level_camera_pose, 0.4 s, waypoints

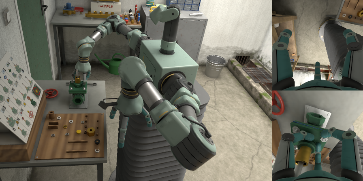R -265 856 1264, -7 99 -9, 99 6 -15, 25, tips 0 -19 132, 24 4 132, -15 11 132. L 22 602 627, 0 100 0, -73 0 68, 142, tips 0 82 147, 71 -41 147, -71 -41 147. Base. Camera 967, 5 57 82, 100 -9 0
R434714566493599491599506485025t500500500i500500500m500500500 L505651407500600500427500568142t500500500i500500500m500500500 B500500500

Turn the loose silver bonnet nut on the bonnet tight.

R440714573493599490599506485022t500499500i492506501m499498500 L506650407500600500427500568142 B500500501
